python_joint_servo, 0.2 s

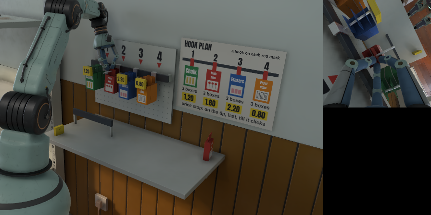R joints -24 30 61 -20 93 -95, 520 146 295, -5 -35 -94, -51 81 -28, 7, tips 0 -11 145, 11 6 147, -9 5 145. Torso joints 280. Base. Camera -575 -799 626, 81 48 -34, 53 -85 6
arm.servo_j([-0.424, 0.524, 1.068, -0.356, 1.622, -1.656])
arm.gripper.move(0.007)
arm.move_thumb(0.000, -0.011, 0.145)
arm.move_index(0.011, 0.006, 0.147)
arm.move_middle(-0.009, 0.005, 0.145)
torso.move(0.280)
base.move(0.000, 0.000, 0.000)

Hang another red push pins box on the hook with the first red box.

arm.gripper.move(0.011)
arm.move_thumb(0.000, -0.013, 0.146)
arm.move_index(0.013, 0.007, 0.147)
arm.move_middle(-0.011, 0.006, 0.146)
